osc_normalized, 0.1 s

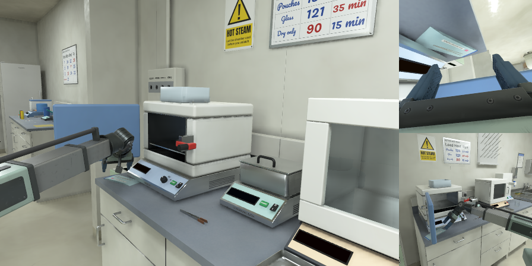R 211 826 944, -38 60 -70, -85 -52 1, 94. Camera 664 -285 1276, -8 99 -15, 100 8 2

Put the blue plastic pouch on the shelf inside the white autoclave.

[-0.039, 0.099, -0.063, 0.018, 0.008, 0.069, -1.00]
